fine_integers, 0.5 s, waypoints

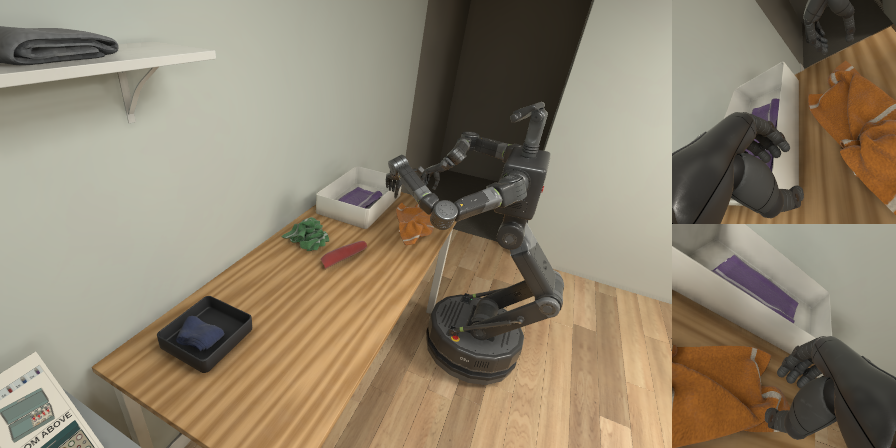R 428 -42 193, 1 1 -100, 99 -15 1, 40, tips 15 19 125, 21 74 125, 4 74 125, -12 75 122, -28 76 109. L 517 238 239, 3 -6 -100, -39 92 -6, 45, tips 15 -17 124, 21 -76 125, 4 -77 125, -12 -77 122, -28 -79 109. Base. Camera -29 1906 1052, 40 -77 -50, -87 -48 5
42779,-4194,19323,-23807,-20496,-159,3992,1498,1938,12480,2108,7420,12535,425,7441,12538,-1238,7459,12158,-2784,7641,10934,51673,23775,23911,-6166,30642,-941,4456,1493,-1704,12421,2072,-7644,12510,409,-7676,12524,-1250,-7734,12168,-2757,-7933,10945,0,0,0

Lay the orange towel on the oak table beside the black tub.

42374,-11935,17026,-27801,-14696,-48,3967,1511,1913,12481,2105,7426,12533,428,7448,12535,-1235,7466,12155,-2777,7579,10933,52144,14416,20007,-4836,30989,-424,3936,1499,-2061,12424,2073,-7536,12510,383,-7495,12523,-1251,-7675,12167,-2760,-7791,10945,9,0,1
